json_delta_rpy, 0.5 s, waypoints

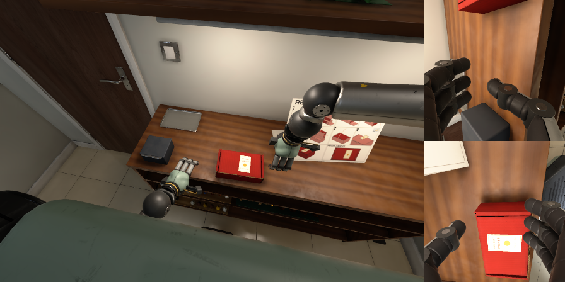R 478 -177 160, 15 -2 -99, -99 -4 -14, 70, tips 0 -44 145, 23 43 147, 0 44 147, -23 44 147. L 384 161 83, 78 -14 -61, -61 6 -79, 19, tips 0 1 141, 23 -36 147, 0 -36 147, -23 -36 147. Base. Head 11 55. Camera 124 17 707, 56 11 -82, 19 -98 0

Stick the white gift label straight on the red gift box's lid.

{"right": {"position": {"x": -0.2, "y": -2.5, "z": -0.7}, "rotation": {"roll": 0.1, "pitch": 0.0, "yaw": -0.1}, "thumb": {"thumb_x": 0.0, "thumb_y": 0.2, "thumb_z": 0.0}, "index": {"index_x": 0.0, "index_y": -0.3, "index_z": 0.7}, "middle": {"middle_x": 0.0, "middle_y": -0.1, "middle_z": 0.0}, "ring": {"ring_x": 0.0, "ring_y": -0.4, "ring_z": 0.0}}, "left": {"position": {"x": -0.3, "y": -2.2, "z": 0.8}, "rotation": {"roll": 0.1, "pitch": -0.1, "yaw": 0.1}, "thumb": {"thumb_x": 0.0, "thumb_y": -0.5, "thumb_z": 0.1}, "index": {"index_x": 0.0, "index_y": 0.0, "index_z": 0.1}, "middle": {"middle_x": 0.0, "middle_y": -0.1, "middle_z": -0.8}, "ring": {"ring_x": 0.0, "ring_y": -1.2, "ring_z": 0.1}}, "base": {"forward": 0.1, "left": 0.0, "turn_left": 0.0}, "head": {"pan": -0.1, "tilt": -0.1}}
